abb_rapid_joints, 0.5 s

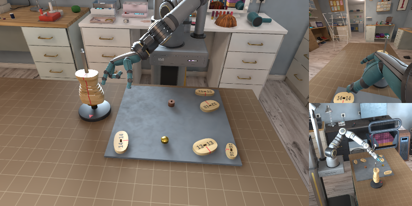R joints -49 53 -71 108 10 12 113, 573 -171 201, 71 -12 -69, -17 -99 -1, 50, tips 12 -3 104, 13 82 105, 5 36 62. Torso joints 514. Base. Camera 1107 -19 549, -79 -4 -62, -7 100 1
MoveAbsJ [-48.5,53.2,-70.5,108.3,9.9,11.8,113.1], vmax, fine, tool0;
g_MoveTo 50.0;
Set_thumb [12.4,-3.4,104.4];
Set_index [12.6,82.1,105.3];
Set_middle [5.5,36.3,62.2];
Set_torso [514.5];
Set_base [0.0,0.0,0.0];

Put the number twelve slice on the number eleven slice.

MoveAbsJ [-37.5,34.9,-53.3,133.6,-23.3,-42.9,104.9], vmax, fine, tool0;
Set_thumb [12.5,-2.6,104.4];
Set_middle [5.5,36.3,62.3];
Set_base [0.1,0.0,0.0];
